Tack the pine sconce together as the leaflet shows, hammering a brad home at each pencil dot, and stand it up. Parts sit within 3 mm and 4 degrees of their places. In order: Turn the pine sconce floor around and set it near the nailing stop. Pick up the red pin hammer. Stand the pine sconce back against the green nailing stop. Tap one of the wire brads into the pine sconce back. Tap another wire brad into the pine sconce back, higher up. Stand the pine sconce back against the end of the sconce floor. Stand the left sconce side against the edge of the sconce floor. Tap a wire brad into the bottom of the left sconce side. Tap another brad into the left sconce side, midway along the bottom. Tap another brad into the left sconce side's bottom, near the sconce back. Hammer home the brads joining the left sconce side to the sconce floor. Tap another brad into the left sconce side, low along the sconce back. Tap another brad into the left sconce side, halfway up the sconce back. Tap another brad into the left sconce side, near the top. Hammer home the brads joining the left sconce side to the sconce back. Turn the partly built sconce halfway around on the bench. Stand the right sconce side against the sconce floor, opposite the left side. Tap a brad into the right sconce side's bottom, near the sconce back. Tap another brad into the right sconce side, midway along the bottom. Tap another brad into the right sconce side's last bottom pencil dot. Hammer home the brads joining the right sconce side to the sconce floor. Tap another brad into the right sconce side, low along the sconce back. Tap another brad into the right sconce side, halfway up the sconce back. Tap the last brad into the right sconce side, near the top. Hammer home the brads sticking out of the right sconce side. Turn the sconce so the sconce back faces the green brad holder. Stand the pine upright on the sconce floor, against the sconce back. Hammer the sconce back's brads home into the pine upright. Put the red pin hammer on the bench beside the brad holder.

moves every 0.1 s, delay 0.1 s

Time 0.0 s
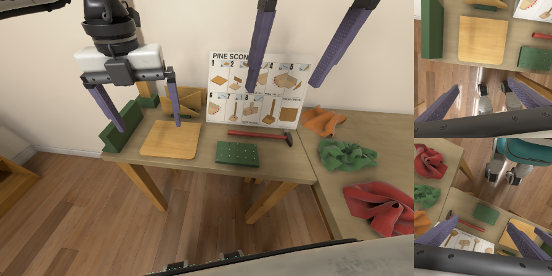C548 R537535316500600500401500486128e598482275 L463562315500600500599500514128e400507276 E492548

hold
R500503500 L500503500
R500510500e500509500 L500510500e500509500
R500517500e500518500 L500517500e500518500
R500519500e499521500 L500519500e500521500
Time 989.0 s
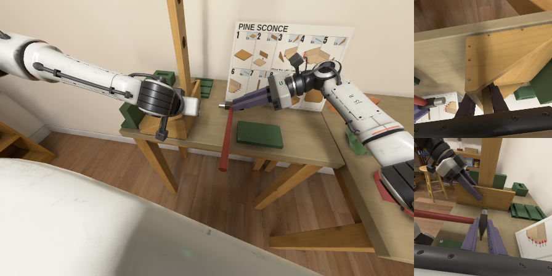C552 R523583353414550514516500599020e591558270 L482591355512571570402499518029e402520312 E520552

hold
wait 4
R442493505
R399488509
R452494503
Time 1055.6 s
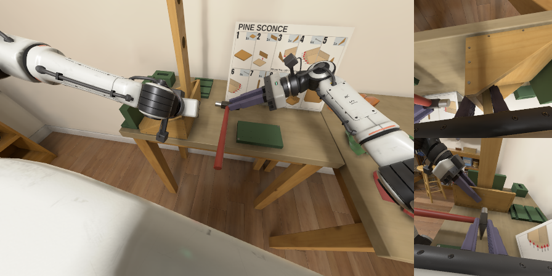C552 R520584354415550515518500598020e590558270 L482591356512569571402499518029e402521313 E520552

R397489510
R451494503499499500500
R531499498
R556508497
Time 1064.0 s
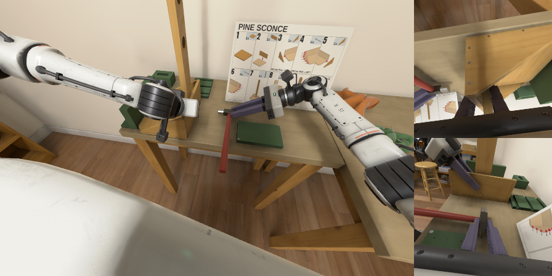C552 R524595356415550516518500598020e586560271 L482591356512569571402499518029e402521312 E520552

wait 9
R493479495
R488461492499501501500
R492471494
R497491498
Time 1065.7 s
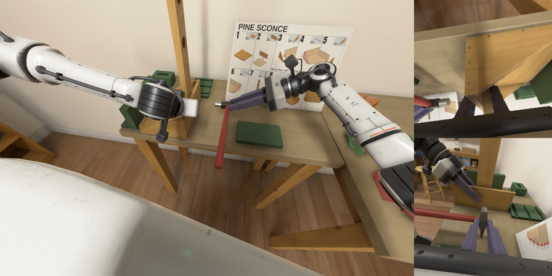C552 R521584354415550516519500598020e591558269 L482591356512569571402499518029e402521312 E520552

R401489508499501500500
R455494503
R531500497
R555507497
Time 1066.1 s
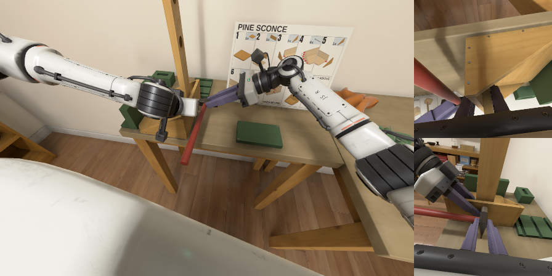C552 R500581356416551517520500598021e582557275 L481591356513569571401500517030e401522312 E520552

R557506496
R532503497
hold
R500500501
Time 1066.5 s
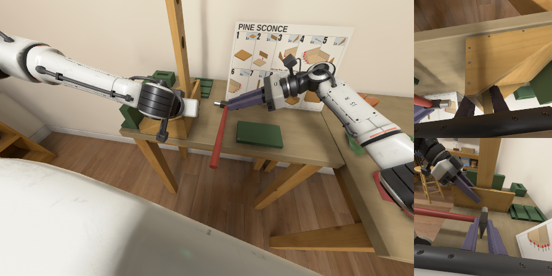C552 R520584354415549517520500598020e591558269 L482591356512569571401500517030e402521313 E520552

hold
hold
hold
hold
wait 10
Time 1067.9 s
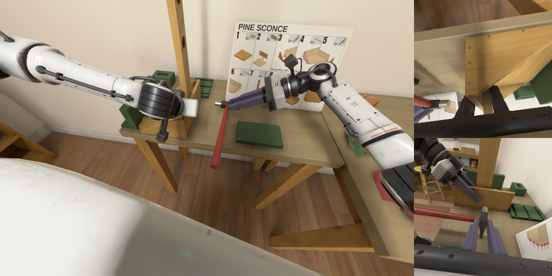C552 R520584354415550517520500598020e591558269 L482591356512569571402499517029e402521313 E520552

hold
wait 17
R476499502499498499500
R455498503499497498500
R453497503
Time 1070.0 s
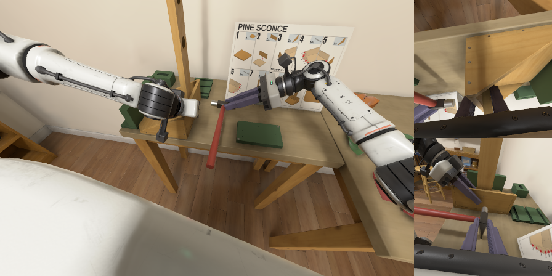C552 R513583354415551515518500598020e589558271 L481591356512569571402499517029e401521312 E520552

R466498503499499500500
R477499502
R483499502499499501500
R486499502500500502500
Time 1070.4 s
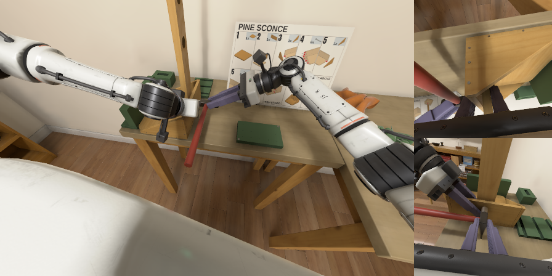C552 R500583355416552514516500599020e581556275 L482591356512569571402500517029e402521313 E520552

R481499501500500504500
R476498501500500505500
R472497502500500505500
R470497502 L497508500
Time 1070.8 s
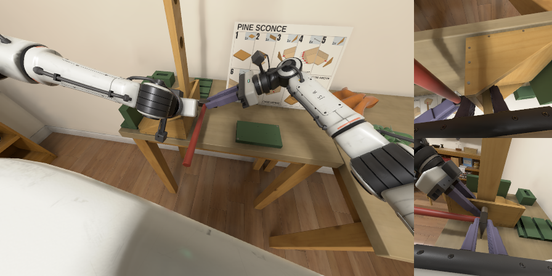C552 R499583356415550514516500599020e579557276 L480591356512569571401500517029e400522312 E520552

hold
L497508500
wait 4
R471497501 L497508500
hold
hold
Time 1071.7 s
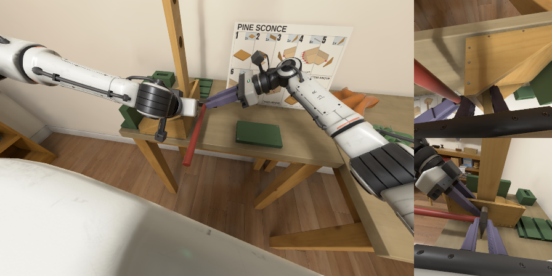C552 R499583356415550514517501599020e578557276 L481591356513569571401501517029e399522312 E520552

hold
hold
hold
hold
hold
hold
hold
hold
hold
hold
hold
hold
hold
hold
hold
hold
hold
hold
hold
hold
hold
hold
hold
hold
hold
hold
hold
hold
hold
hold
hold
hold
L497508499
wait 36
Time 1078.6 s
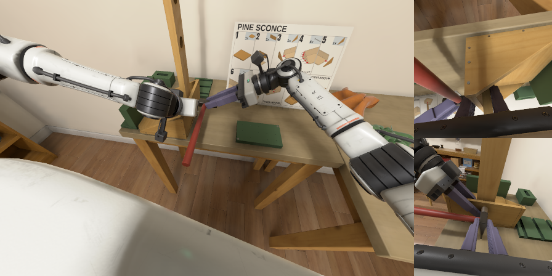C552 R499583356415550514517501599020e578557276 L481591356513569571401500517029e399522312 E520552

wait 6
R484497500500500501500
R497499500500500499500
R513501498
R530505497
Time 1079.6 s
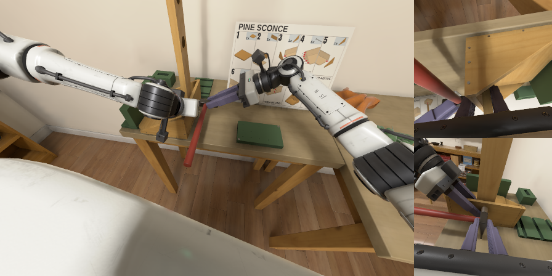C552 R500583355416552514516500599020e580556275 L482591356512569571402500518029e402521312 E520552

R543509496499500502500 L495508500
R544513495 L496508500
R539523496499500501500
R532529498
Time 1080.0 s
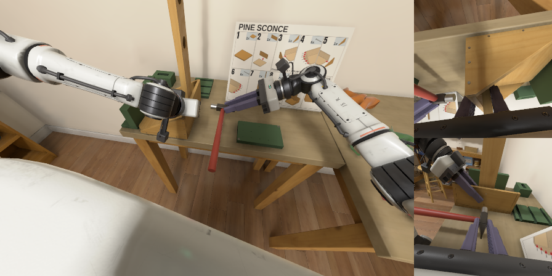C552 R518588354415550514517500599020e588559271 L482591356512569571402499517029e402521313 E520552

R519521499
R505507500 L495508500
hold
hold
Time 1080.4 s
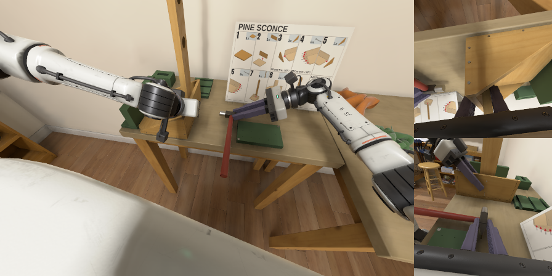C552 R525595353414550514516500599020e590562269 L482591356512569571402499517029e402521313 E520552

hold
hold
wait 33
R442497507
R400494511
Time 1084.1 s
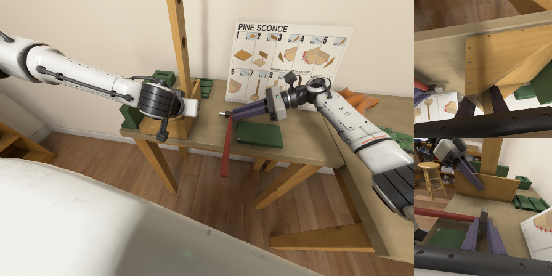C552 R525595353415550514516500599020e590562269 L482591356512569571402499518029e402521313 E520552

R452498504
R532500497
R555507496
R554502496
